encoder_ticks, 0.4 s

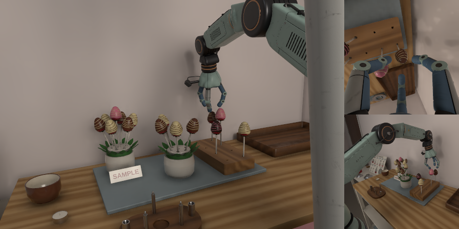R joints 4 45 52 -9 64 40, 688 -82 210, 19 -16 -97, 73 -63 25, 52, tips 0 -33 146, 30 17 146, -29 17 147. Torso joints 280. Base. Camera -235 445 415, 91 -35 -22, -37 -93 -5
2090,2560,2637,1948,2777,2504,52,0,-33,146,30,17,146,-29,17,147,280,0,0,2048

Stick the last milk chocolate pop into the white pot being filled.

2090,2565,2640,1942,2764,2507,52,0,-33,146,30,17,146,-29,17,146,280,0,0,2048
